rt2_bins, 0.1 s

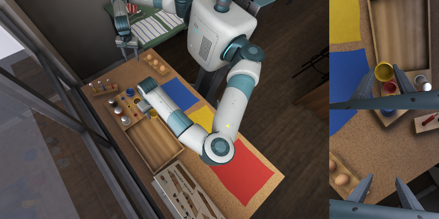R 435 -293 108, 0 0 -100, 80 -60 0, 66. L 512 142 124, 0 1 -100, 99 14 0, 51. Base. Camera 629 463 892, -22 -37 -91, -86 52 -1

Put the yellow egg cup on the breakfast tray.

0 128 128 128 128 128 128 124 131 110 129 128 128 128 158 128 128 128
